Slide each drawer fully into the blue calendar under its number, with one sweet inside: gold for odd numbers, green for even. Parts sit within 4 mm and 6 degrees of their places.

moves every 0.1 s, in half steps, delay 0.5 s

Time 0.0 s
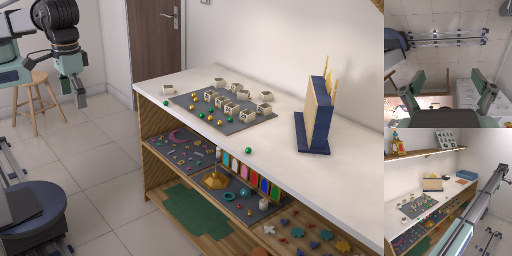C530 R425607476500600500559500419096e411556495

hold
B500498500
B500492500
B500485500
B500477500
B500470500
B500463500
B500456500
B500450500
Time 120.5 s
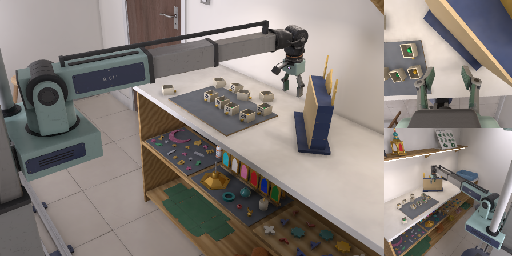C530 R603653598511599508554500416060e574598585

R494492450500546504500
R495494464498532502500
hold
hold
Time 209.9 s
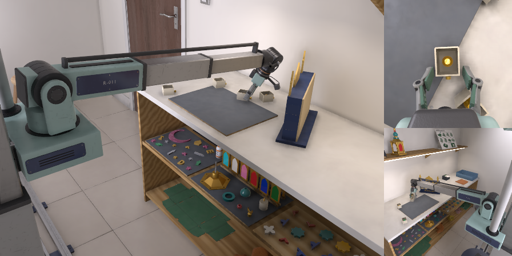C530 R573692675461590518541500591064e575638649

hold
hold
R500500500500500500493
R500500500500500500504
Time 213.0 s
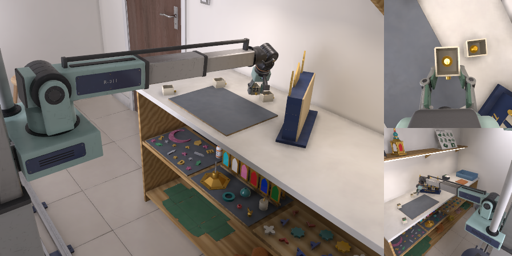C530 R578679658494591542599500514046e561625622

R509500472500548500500
R509500472500548500500
R509500472498548500500
R509500470498548500500
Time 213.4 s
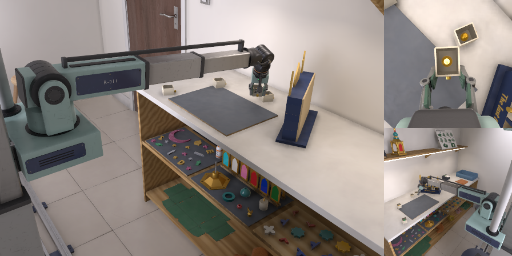C530 R579679654506591542599500486046e556625617

R509498470500548500500
R509498470500548500500
R509500472500548500500
R509500472500548500500
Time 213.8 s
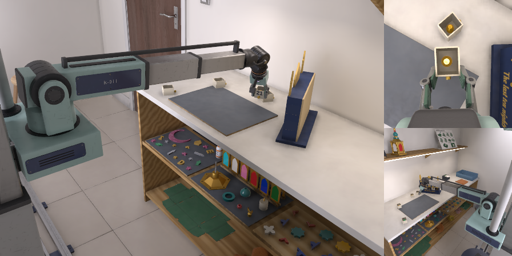C530 R581679648519591537589500455046e550625613

R509500472500548500500
R509500470500548500500
R509500470500548500500
R509500470500548500500
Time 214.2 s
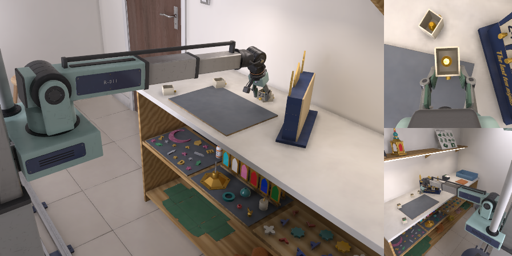C530 R583679644527591531575500434046e547625612

R507500470498548500500
R507500470498548500500
R507500470500548500500
R509500470500548500500
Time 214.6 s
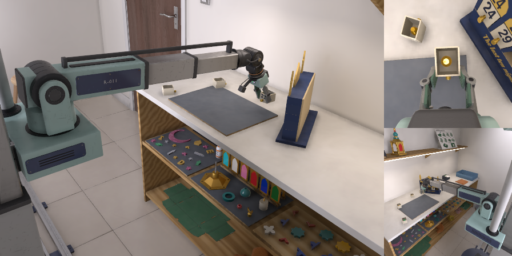C530 R584679638536591521550500414046e544625612

R507500470500548500500
R507500470500548500500
R507498470500548500500
R507498472500548500500
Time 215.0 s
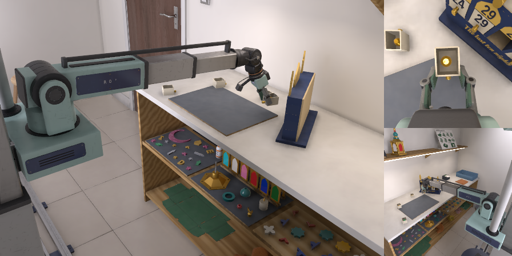C530 R586679633540591510524500403046e542625613

R509500472500548500500
R511500470498548500500
R515500468498544500500
R523500471500532500500
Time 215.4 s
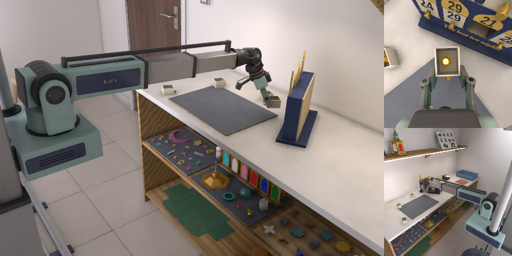C530 R587679629541591500499500400046e543625614

R531500475500520500500
R527500483
hold
hold
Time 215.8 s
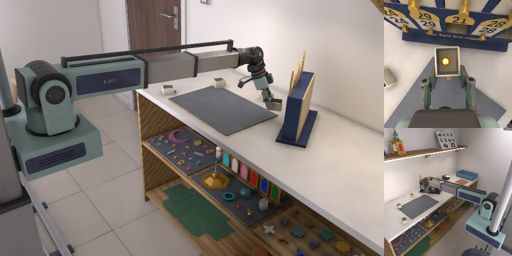C530 R588679624539591488470500404046e545625616

hold
R508500498
R518500495
R528500489
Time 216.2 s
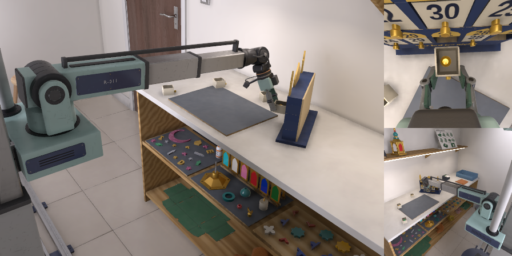C530 R593679620537591483459500409046e551625615

R534500485
R539500483
R539498483
R532498485
R524498489
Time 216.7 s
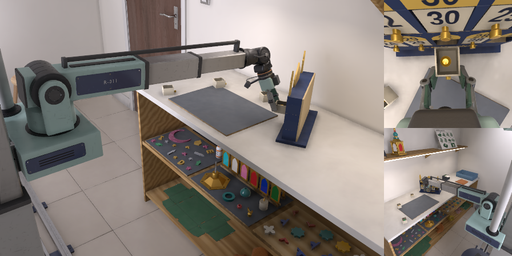C530 R595679619538591483459500409046e553625614

R514500492
R508500496500500500510
R502500498500500500507
hold
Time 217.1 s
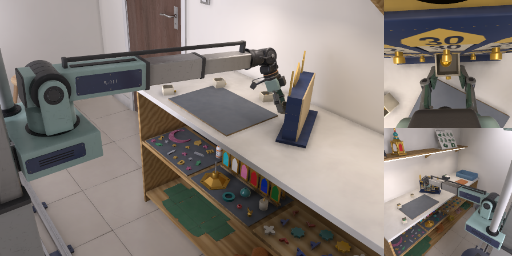C530 R601679616537591483459500409046e559625612

R500500500
R498500500
R492500504
R482498507
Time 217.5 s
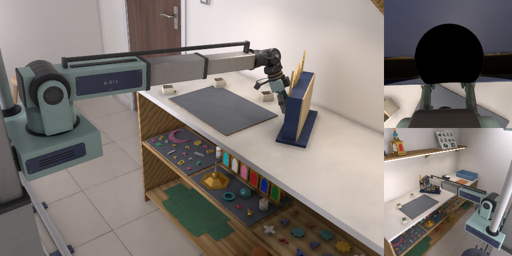C530 R604679615537591483459500409046e561625611

R474498511500500498500
R472496513
R478498511
R486498508
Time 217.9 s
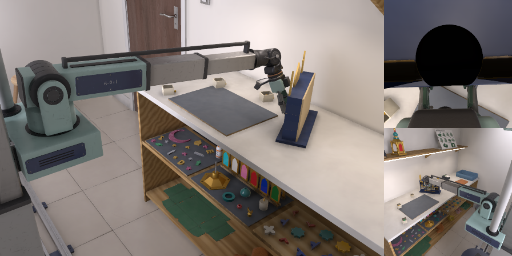C530 R604679615537591483459500409053e561625611

hold
hold
R500500500500500500467
hold
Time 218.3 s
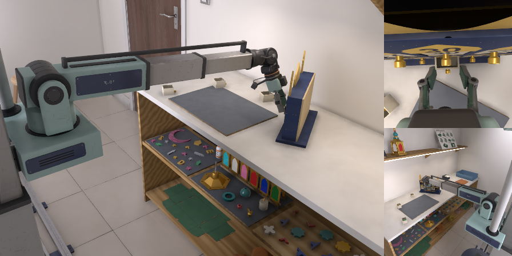C530 R599679617538591483459500409053e556625613

hold
hold
hold
R510500494
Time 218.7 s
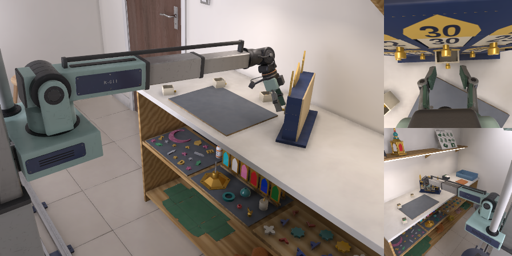C530 R598678617538591483459500409053e555625613

R522500491
R530500487
R534500487
R528500489
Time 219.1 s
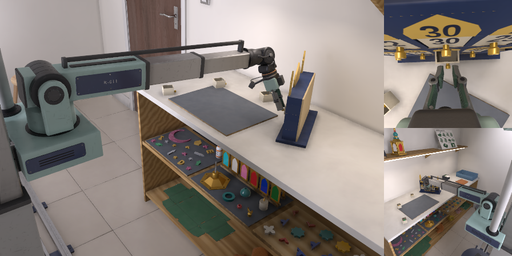C530 R598678617538591483459500409020e555625613

R520500491
R510500494
hold
hold
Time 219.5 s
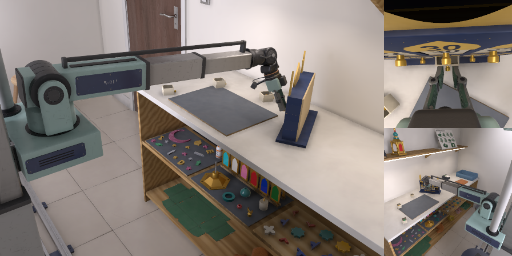C530 R601678616538591483459500409020e558625612

R484500508
R466500515500496500500
R441500530500486500500
R427500540500472500500
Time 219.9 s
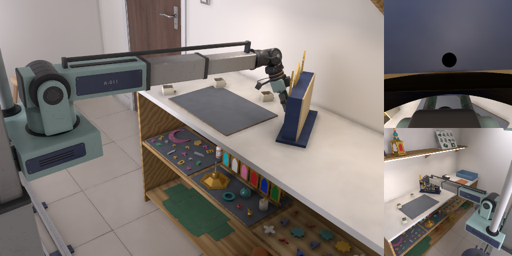C530 R605678614538591483459500409020e562625611

R427502544500460500500
R435502542500454500540
R445502540500452500540
R447502540500450500540
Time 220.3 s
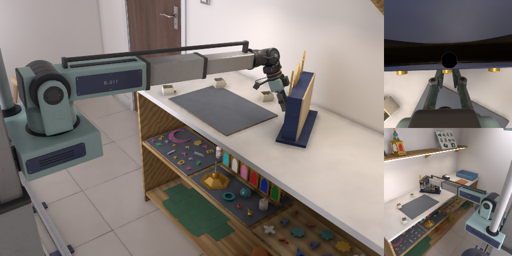C530 R602678616538591484460500408020e560625612

R447502538500450500539
R447500536500450500500
R447500538500452500500
R447502538500452500500
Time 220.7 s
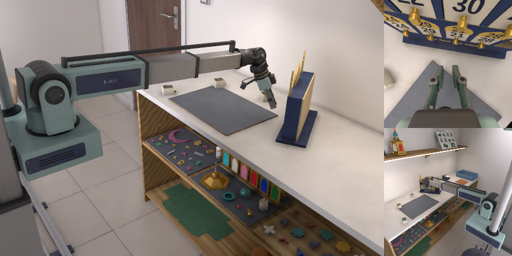C530 R589679624542591494486500401026e544625613

R447502538500450500500
R447502536500450500500
R447502536502450500500
R447502538502450500500
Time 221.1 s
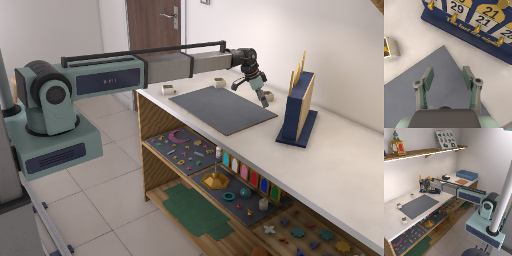C530 R581679630542591505512500401065e538625612

R445502538500450500500
R445502538500450500500
R445502538500450502500
R447502536500450502500
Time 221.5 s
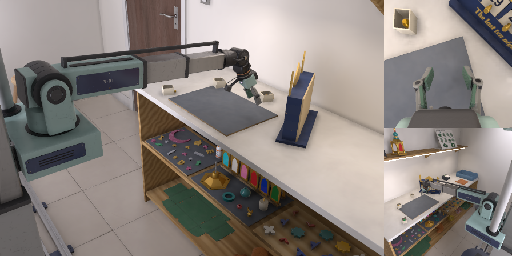C530 R571679636539591517541500409065e530625612

R447502536500452500500
R445500536500452500500
R445500536500450500500
R445500538500450500500
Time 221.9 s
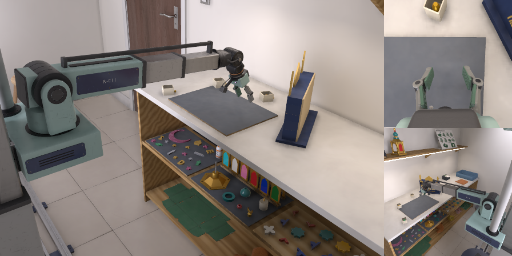C530 R561679644531591529569500427065e524626612

R445502538502450500500
R445502536500450502500
R445502534500450502500
R449502534500454500500
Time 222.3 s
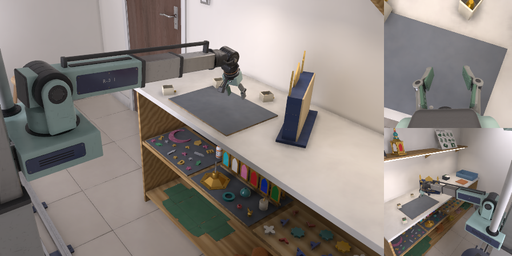C530 R552680649523591535585500447065e521626613

R463502525500466500500
hold
hold
hold
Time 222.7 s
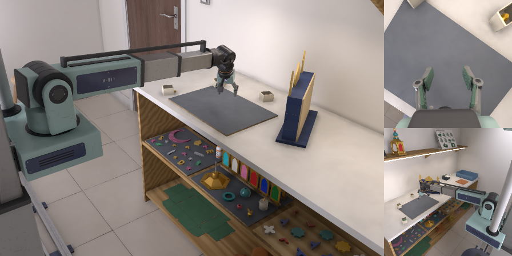C530 R542680656509591541598500478065e518626617

hold
R482500511500484500500
R463500525500468500500
R449500534500456500500
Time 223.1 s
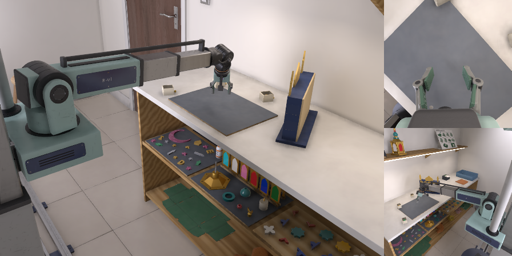C530 R537680660503591542600500493065e517626619

R447502536500452500500
R445502536500450502500
R445502534500450502500
R445500534500450500500
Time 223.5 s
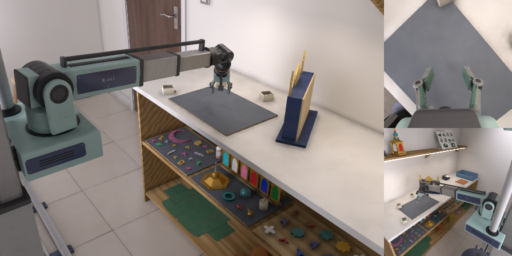C530 R535680661500591542600500500065e516626621

R445500534502450500500
R445502536502450500500
R447502536500450502500
R447502534500450500500
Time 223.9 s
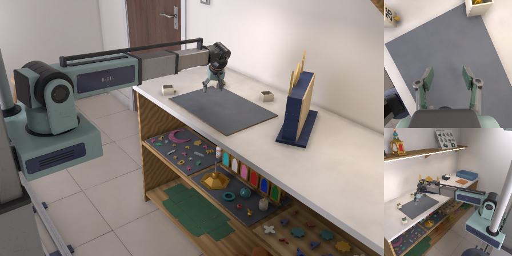C530 R525680667488591540596500529065e515626627

R445500534500450500500
R445502534500452500500
R445502534500452502500
R447502534500450502500
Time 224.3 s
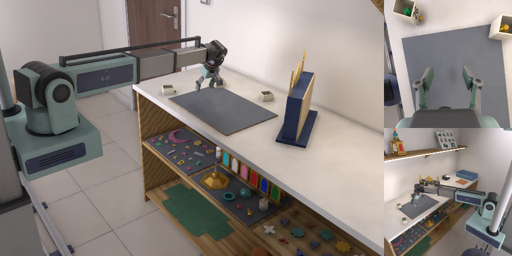C530 R516681673476591535583500556065e512627635

R447502534500450500500
R445500534500450500500
R445500534500452500500
R447500534500450500500
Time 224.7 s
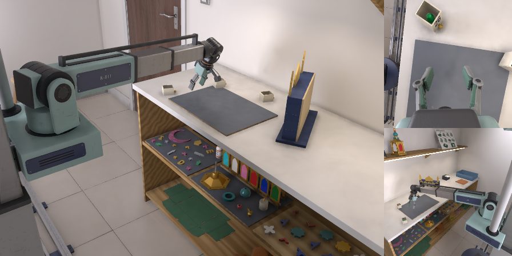C530 R507681679468591528565500576065e510627643

R447502534500450500500
R447502534500450500500
R447502534500452500500
R447502534500452500500
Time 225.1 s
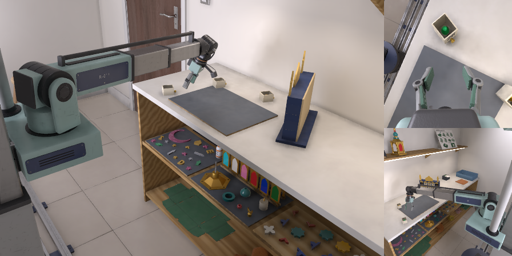C530 R497681685461591516537500593065e504627657

R451502533500454502500
R459500527500462502500
R471500517500472500500
R484500510
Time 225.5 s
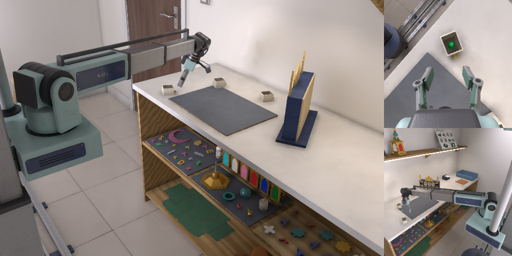C530 R488681691458591503508500600065e498627668

R492500504500494500500
hold
hold
R500518500
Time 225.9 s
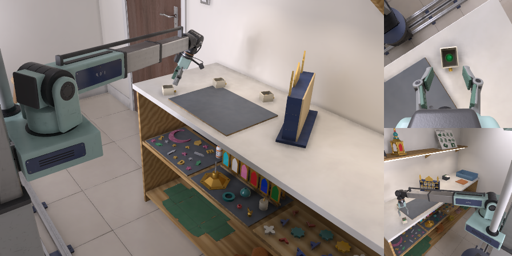C530 R480682696458591493484500599065e492628678

R500534500
R500552500
R500556500
R500550500
R500540500
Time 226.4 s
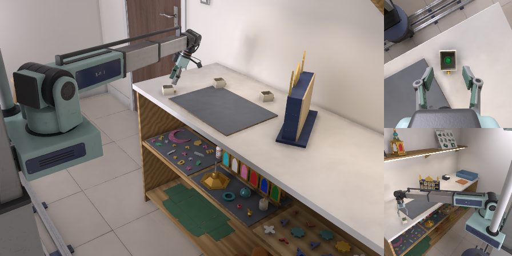C530 R479682697459591492481500598065e491628679

R500526500
hold
hold
hold
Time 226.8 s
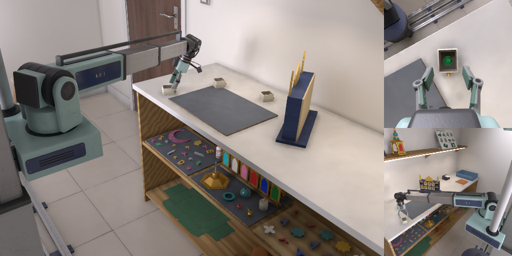C530 R479690697458591492481500598065e491636679

R500502500500500500476
hold
hold
hold
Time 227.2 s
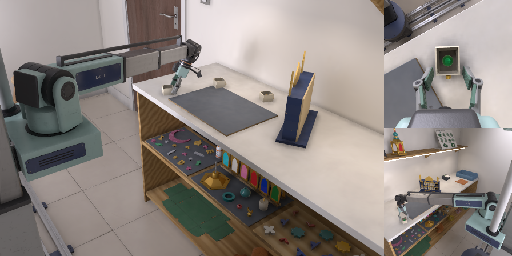C530 R479694697458591492481500598065e491639680

hold
hold
R500500500500500500493
R500500500500500500504
hold
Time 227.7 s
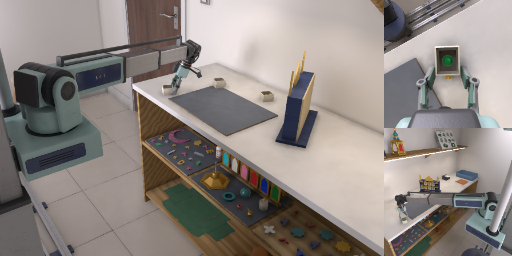C530 R479694697458591492481500598046e491639680

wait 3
R500482500
R502462498500502500500
R510434490500512500500
R521420479500522500500
R531436469500534500500
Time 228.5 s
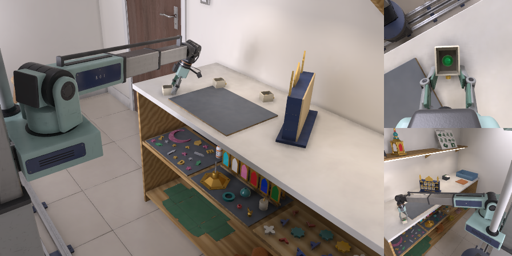C530 R479695697458591492481500598046e491639680

R537464461500542500500
R539488457500546502500
R543496457500548502500
R543498457500548500500
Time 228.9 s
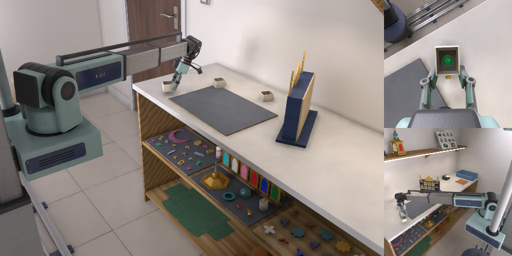C530 R480687696458591494485500599046e491634679

R543500457500548500500
R541500455500548500500
R543500455500548500500
R543498455500548500500
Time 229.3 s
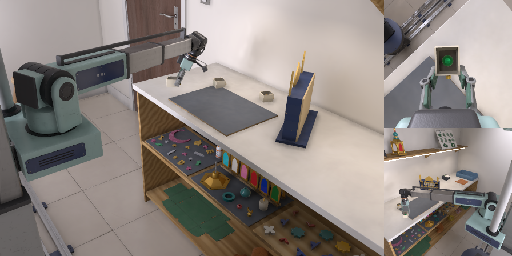C530 R487681689458591504510500600046e496627668

R543498455500548500500
R543498455498548500500
R543500455498548498500
R543500457500548498500
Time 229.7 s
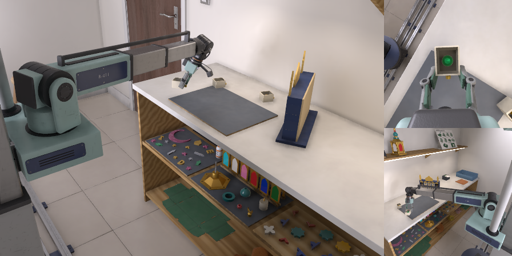C530 R494681682461590516538500593046e501627654

R543500457500548500500
R545498455500550500500
R545498455500550500500
R545498455500548500500
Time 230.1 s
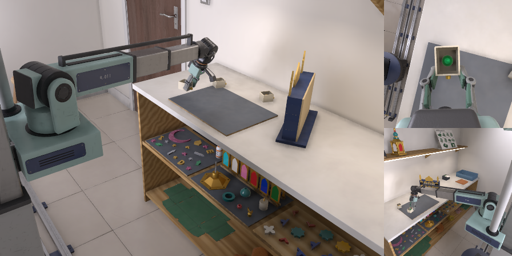C530 R502680674467591526563500578046e504627642

R543500455500548500500
R543500455500548498500
R543500455500548498500
R543498455500548500500
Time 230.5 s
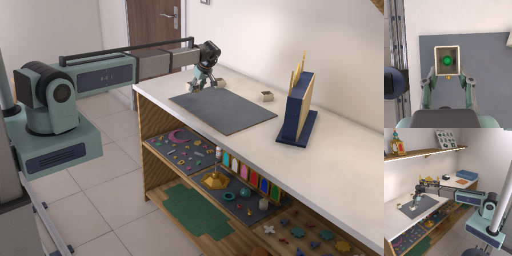C530 R509680667476591535583500556046e506626630

R545498455500548500500
R545498453500548500500
R541498457500546500500
R529500469500532500500
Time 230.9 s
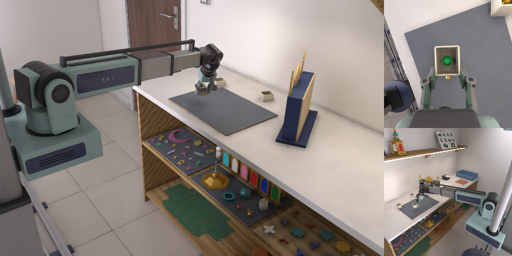C530 R518680658489591541596500527046e506626617

hold
R506500496500506498500
hold
hold
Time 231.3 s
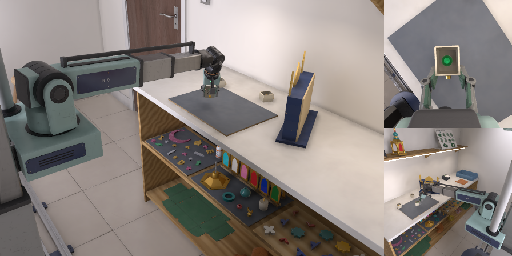C530 R525680651499591542600500502046e507626611

hold
R512500484500516500500
R529498469500532502500
R539498457500544502500
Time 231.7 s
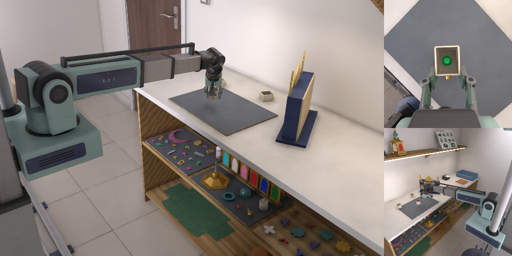C530 R528680648504591542600500491046e507626608

R545498455500548500500
R545500453500548500500
R545500453500548498500
R543500453500548500500
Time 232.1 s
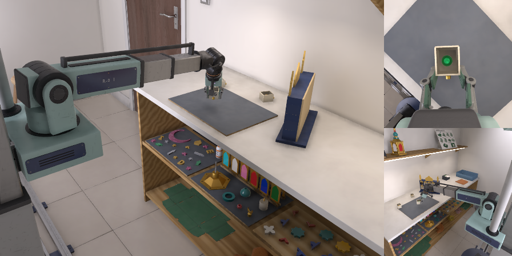C530 R529680647506591542599500486046e507626607

R543498453500548500500
R543498453498550500500
R545498453498550500500
R543498453500548500500
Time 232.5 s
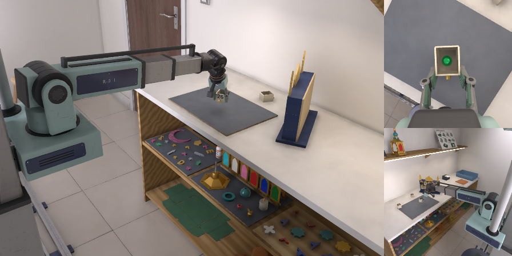C530 R537680638518591538590501456046e508626601

R543498453500548498500
R543500453500548498500
R543500453500548500500
R543500453500548500500
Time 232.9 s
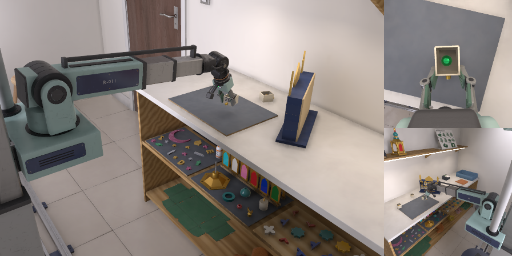C530 R545680630528591531573500432046e509625597

R544498451500550500500
R543498453500550500500
R543498453498548500500
R543500453498548500500
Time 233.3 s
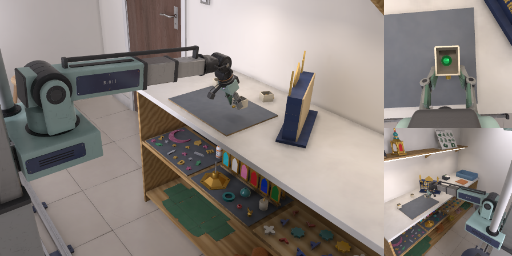C530 R551680623535591523554500416046e511625595

R542500451500548500500
R541498453500548500500
R541498453500548500500
R543498453500548500500
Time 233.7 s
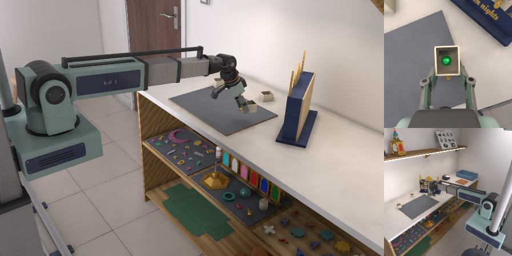C530 R559679615540591512527501404046e515625594

R544500451498550500500
R546500451498548500500
R547500453500544500500
R547500459500532500500
